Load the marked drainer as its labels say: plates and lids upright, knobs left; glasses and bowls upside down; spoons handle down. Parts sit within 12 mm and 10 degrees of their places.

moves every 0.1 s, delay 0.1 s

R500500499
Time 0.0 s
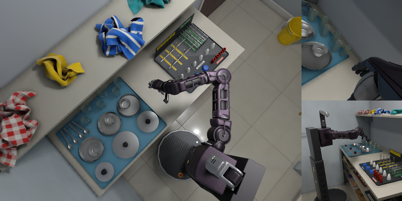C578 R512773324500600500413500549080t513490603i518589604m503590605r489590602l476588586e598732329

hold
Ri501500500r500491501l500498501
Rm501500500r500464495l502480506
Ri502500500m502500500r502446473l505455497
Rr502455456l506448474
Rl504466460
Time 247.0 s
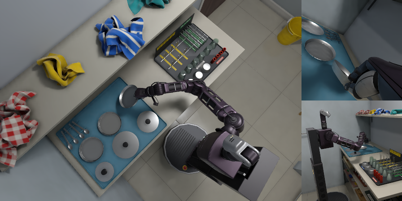C578 R485786315482598498402482503000t515537603i518548606m503545605r489544602l477546592e578769329

R542484535515502499500
R542484535515501499500
R542485535515501498500
R542485535514502497500e543474517
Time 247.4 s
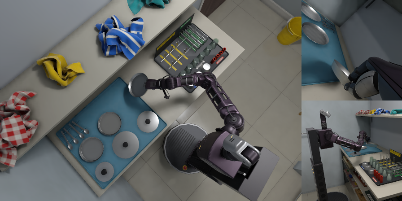C578 R501779331482597518402482501000t515537603i518548606m503545605r489544602l477546592e593764338

R542485536514502496500e542473514
R542485536514502496500e542476510
R541486535514501495500
R541485536514501494500
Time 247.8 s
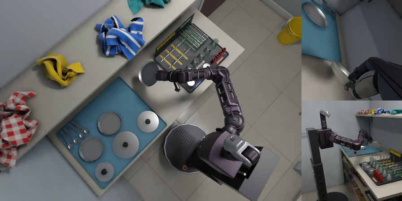C578 R518774347487592537401486501000t515538603i518548606m503545605r489545602l477546592e610755343

R541486535513502494500
R541487536512502493500
R541488537512502492500
R540488537512502491500
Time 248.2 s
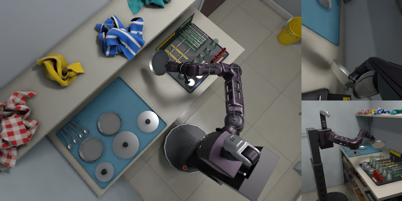C578 R535768362496585553400494501000t515538603i518548606m503545605r489545603l477546592e624749344

R540488537512502491500
R539489537512502490500
R539489539511501489500
R539491539510501488500
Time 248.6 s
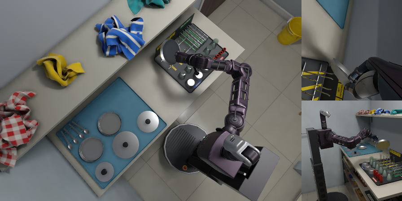C578 R552764379507575566400507503000t514538603i518548606m503546605r489546603l477546592e635744342

R538492539510501488500
R538493541510501487500
R537494541509501486500t504532479
R537495543507501485500t503532479
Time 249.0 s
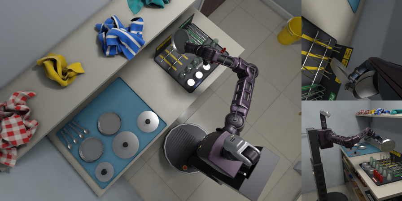C578 R566761393518565574402521506000t514538603i518548606m503546605r489546603l477546592e641740340

R537497543506501484500
R535498544505500483500t502532479
R534499544505499483500
R533501545503498482500t501532478
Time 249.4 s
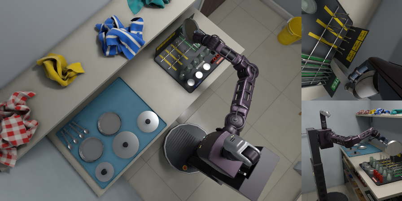C578 R583759414533551580410543509000t515538603i518548606m503546605r489546603l477546592e640740340

R531503545502497482500
R528504543500497482500
R525503538500497484500
R518503528499497488500
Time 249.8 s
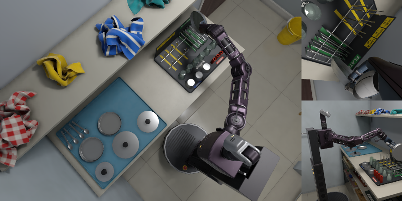C578 R597760433541540582423564507000t514538603i518547606m503546605r489547603l477546592e630741343

R512502519499497491500
R506500509
hold
hold
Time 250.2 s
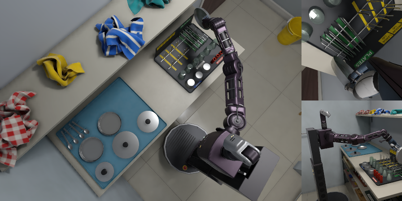C578 R603761442543537582432573503000t514538603i518547606m503546605r489547603l477546592e619738345

hold
R499499498
R502498496500499501500
R508495493499497503500
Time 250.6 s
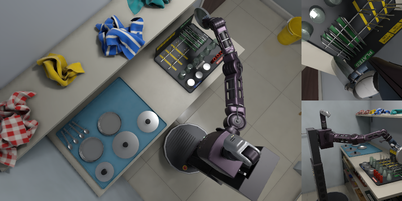C578 R603761442543536583432573503000t514538603i518547606m503546605r489547603l477546592e619738345

R512495492497496505500
R511498493496494506500
R505502496496494506500
R499503499497495505500
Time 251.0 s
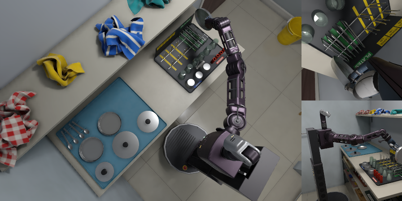C578 R606761441537542583428569497000t514538603i518547606m503546605r489547603l477546592e624738345

R496503499498497503500
hold
R499499498
R500498498501500501500
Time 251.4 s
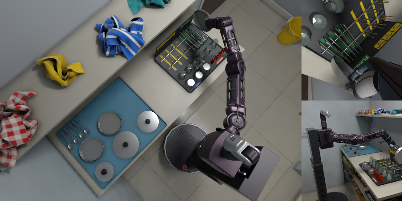C578 R605762441531546583426566491000t514538603i518547606m503546605r489547603l477546592e623738345

hold
hold
hold
hold
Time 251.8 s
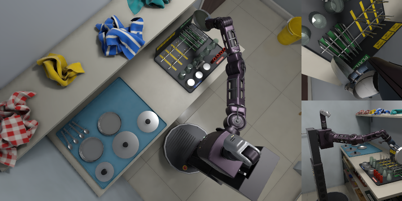C578 R605762441530546584425566491000t514538603i518547606m503546605r489547603l477546592e623738345

hold
R501498498
hold
hold
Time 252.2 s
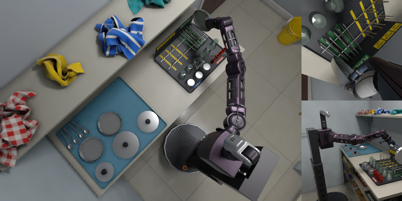C578 R605762441530546584425566491000t514538603i518547606m503546605r489547603l477546592e623738345

hold
R498507496
R498515496
R499521497
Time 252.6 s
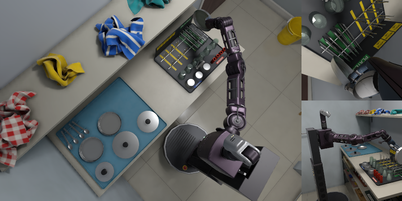C578 R605762441530546584425566491000t514538603i518547606m503546605r489547603l477546592e624738345

R499521497
R498517496
R497512495
R498510495
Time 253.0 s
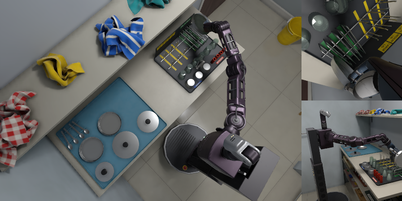C578 R605771440530546584425566491000t514538603i518547606m503546605r489547603l477546592e626743344

R498512496499499500500
R500515498
R501519499499499501500
R501519500
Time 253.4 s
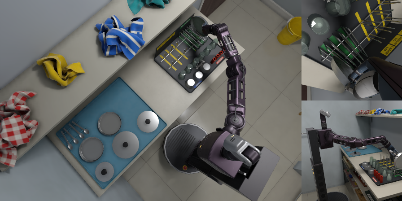C578 R604777439530547583425566490000t514538603i518547606m503546605r489547603l477546592e626745344

R501519499
R500517498
R501515498
R500508498
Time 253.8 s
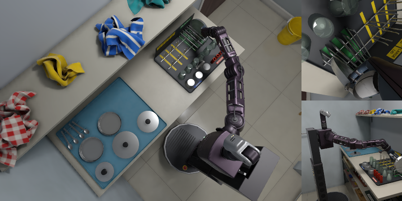C578 R604784440529547583425565489000t514538603i518547606m503546605r489547603l477546592e625748344

R500503498
hold
hold
hold
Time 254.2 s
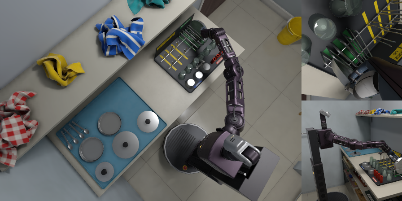C578 R605787440529547583425565489000t514538603i518547606m503546605r489547603l477546592e625749343

Rt502517492i499486495m501495498r501496499
Rt499500500i500499500m500499500r500500501
Rt500498500i500502500m500502500r500502500l500502500
Rt499497500i500504500m500504500r500505500l500505500
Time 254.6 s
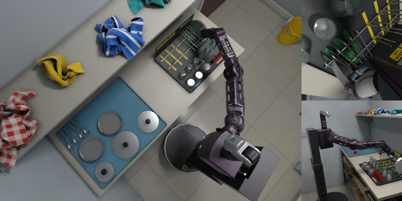C578 R605787440529547583425565489000t514536603i518548607m503546606r489547604l477546592e625749343

Rt499491500i500509499m500510500r500508499l500510500
Rt499489500m500508500l499509500
Rt499490500i500504499m500505499r501505499l500506500
Rt499495501m501501500r501502499
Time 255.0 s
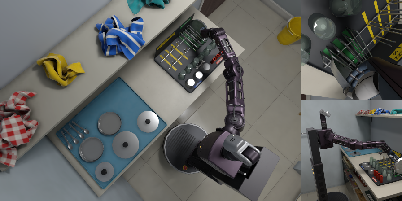C578 R605787440529547583425565489010t514530604i518553606m503553606r489552603l477553592e625749343

Rt499499501i500498500
hold
R497496494t500501500
R492492485
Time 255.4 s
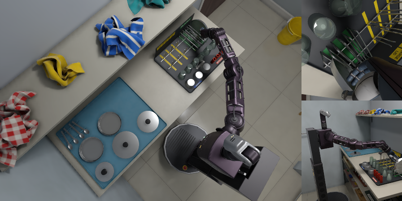C578 R605787440529547583425565489019t512523605i518555605m503555606r490555602l477557592e625749343

R487486475499500501500e530493494
R482479467496501503500
R478479464493502507500
R474487462490503511500
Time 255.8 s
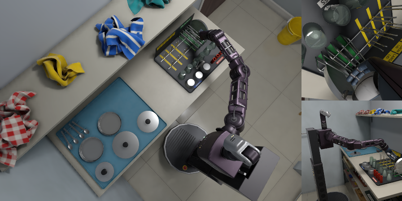C578 R600783432529549582424564489018t513524604i518555606m504555606r490555602l477557592e634746342

R471495462487503514500
R470499461485504515500
R469500461485504514500
R467501461484504514500
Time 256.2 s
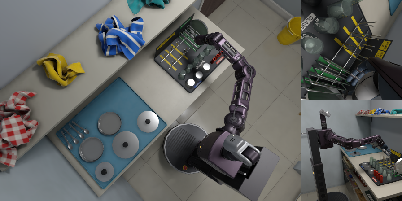C578 R589780417523566572414548483018t513524604i518554606m504555606r490555602l477557592e640744340

R465502462483504513500
R464502464483504513500
R463504465483503512500
R461506465483503511500
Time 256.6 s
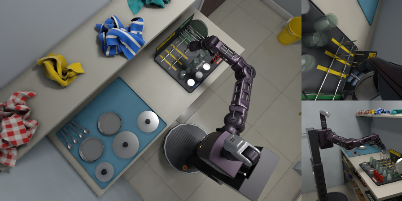C578 R575781401513583555406528480018t513524604i518554606m504555606r490555602l477557592e639745340

R459507466483504510500
R457508467482504510500e483510503
R456510469482503510500
R454511470482503509500
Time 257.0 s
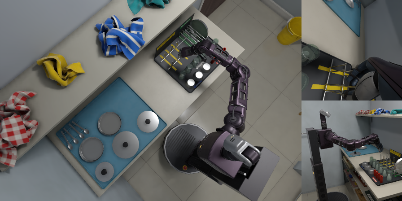C578 R559785387502594533402509481018t513524604i518554606m504555606r490555602l477557592e633749342

R453512471482503508500
R452512471481503508500
R454512473482503507500
R457512475483502506500
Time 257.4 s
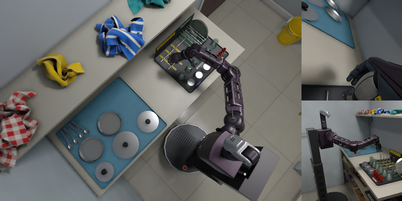C578 R540790375492599508401493485018t513524604i518554606m504555606r490555602l477557592e622756342

R464510479486501505500
R473507484490501504500
R484504490494501502500
R493501495
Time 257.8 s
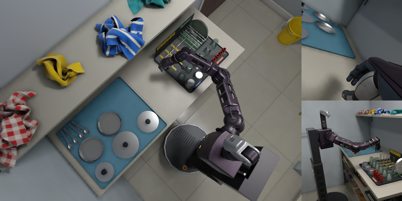C578 R526794367486598489402485489018t513524604i518554606m504555606r490555602l477557592e610761341

hold
hold
hold
hold
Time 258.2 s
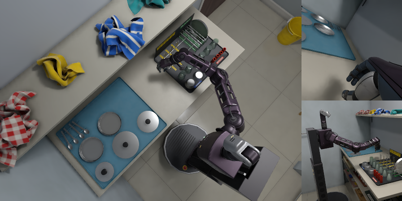C578 R523794365485598485402483490018t513524604i518554606m504555606r490555602l477557592e608762341

hold
R501500499
hold
hold
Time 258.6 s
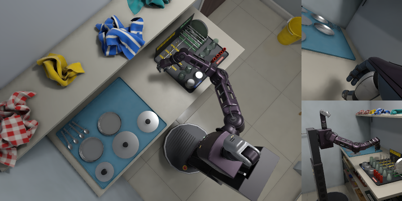C578 R523795365485598486402483490018t513524604i518554606m504555606r490555602l477557592e608762341

R500499499
hold
hold
B500500503
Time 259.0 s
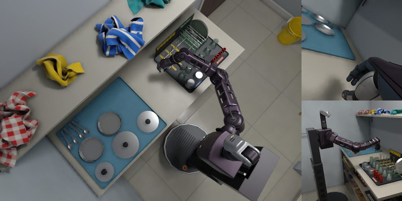C578 R524795365485598486402483490018t513524604i518554606m504555606r490555602l477557592e608762341

B501500512
B503501525
B504502538
B505503549
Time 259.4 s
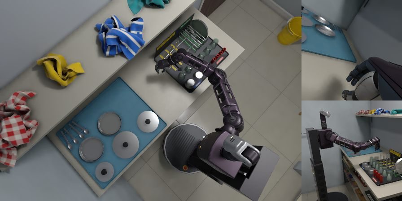C578 R518794363485598485402483486018t513524604i518554606m504555606r490555602l477557592e603762341

B506503559
B507503566
B508503572
B508504574
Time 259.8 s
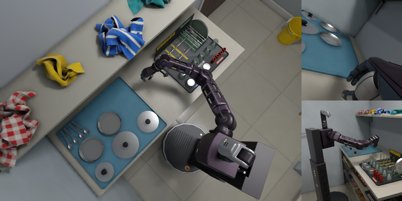C578 R493795346488598483406483470018t513524604i518554606m504555606r490555602l477557592e581762340

B508504575
B508504574
B507504569
B506504563
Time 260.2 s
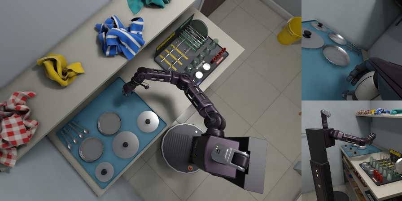C578 R464795319492598481415483449018t513524604i518554606m504555606r490555602l477557592e551762333

B505503555
B505502544
B504501532
B502501520
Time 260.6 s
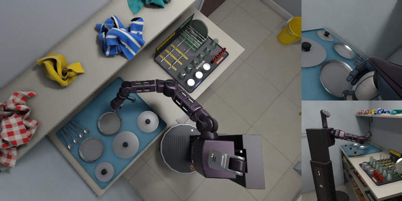C578 R449795296496598480424483437018t513524604i518554606m504555606r490555602l477557592e531762323

hold
hold
hold
hold
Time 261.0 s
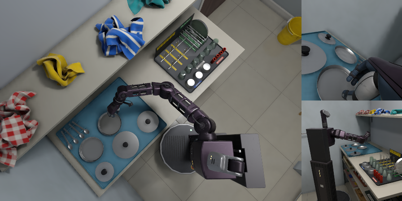C578 R445795289496598479427483433018t513524604i518554606m504555606r490555602l477557592e527762320

hold
hold
hold
R501500499
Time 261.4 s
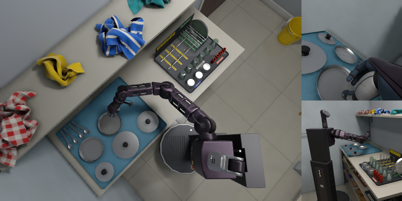C578 R445795289496598479427483433018t513524604i518554606m504555606r490555602l477557592e527762320

R502507500
R502515501
R502522501500501501500
R503525501
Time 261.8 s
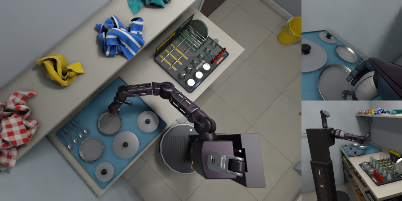C578 R445797289496598479427483433018t513524604i518554606m504555606r490555602l477557592e528763320

R503522501
R503517501
R501509500
hold
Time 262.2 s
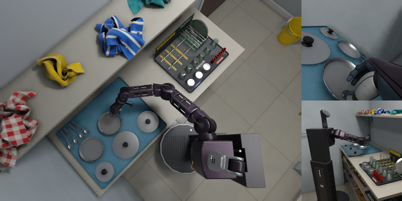C578 R446806290495598479427483434018t513524604i518554606m504555606r490555602l477557592e529767319

R501499499
hold
hold
R500509499
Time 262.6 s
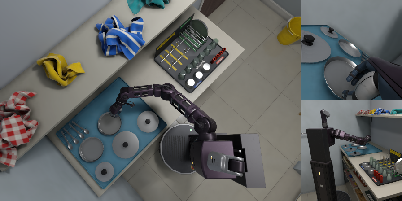C578 R446807290495598479427483434018t513524604i518554606m504555606r490555602l477557592e529767319

R499519498
R499528497500501500500
R499529497
R499526497
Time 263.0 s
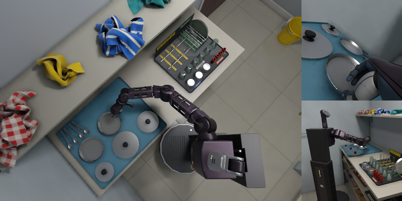C578 R445812290495598479427483434018t513524604i518554606m504555606r490555602l477557592e528770317

R499519498
R500510498
hold
hold
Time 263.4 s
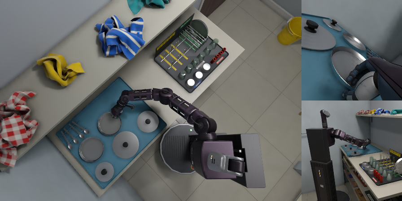C578 R444822289495598479426482435018t513525604i518554606m504555606r490555602l477557592e527773313

hold
Rt500503501i500494500m500494500r500495500l499495500
hold
Rt500504500i500494500m500494500l500495500
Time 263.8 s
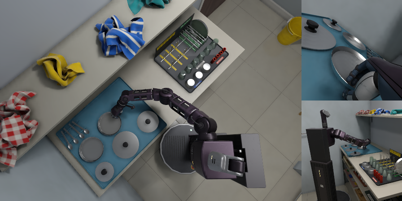C578 R445822289495598479426482435016t513525604i518554606m504554606r490555602l477556592e527773313

Rt500506500i500494500m500494500r500495500l500501500
Rt500506500i500494500m500494500r500495500
Rt500505500i500494500m500494500r500495500
Rt500502499r500494500l500499500
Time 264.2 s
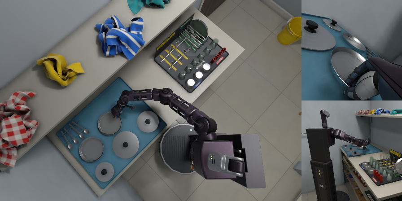C578 R444821289495598479427482435004t513531605i518546606m504548606r490548602l477554592e527773313

Rt502517493i499491496m500496497r500497499l500499500
Rt504531483i498484491m500493495r501495498l500498500
Rt506540473i498480488m500491494r501493497l500498500
Rt506538475r501494497
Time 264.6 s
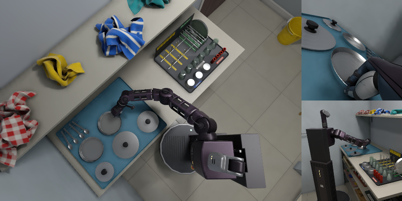C578 R444822289495598479427482435000t513532604i518542606m503544604r489546602l477553592e527774313

Rt506538475i498479488l500498500
Rt508537476m502491496
hold
hold
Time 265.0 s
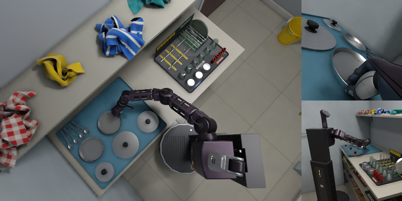C578 R445822289495598479427482434000t512533604i517542605m502544604r490546602l477551592e527774313

hold
hold
hold
hold
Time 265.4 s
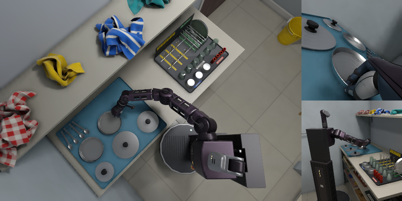C578 R444822289495598479427482434000t513533604i518542605m502544604r490546602l477551592e527774313

hold
hold
hold
R498490498
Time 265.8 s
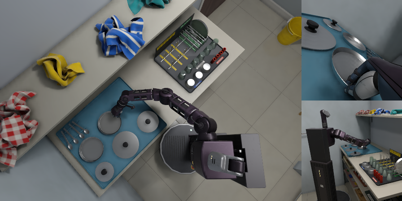C578 R444822289495598479427482434000t513533604i518542605m502544604r490546602l477551592e527774313

R496479495
R494468493
R494464492
R493461493
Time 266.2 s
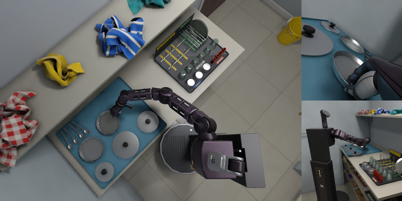C578 R443817288495598479427482434000t513534604i518543605m502543604r490545602l477551592e526771314

R494461493t506535477i497476487e494481505
R496458494t505534478i497475486
R501455497501500500500t504533478r500497498
R512453506503501500500t502532479
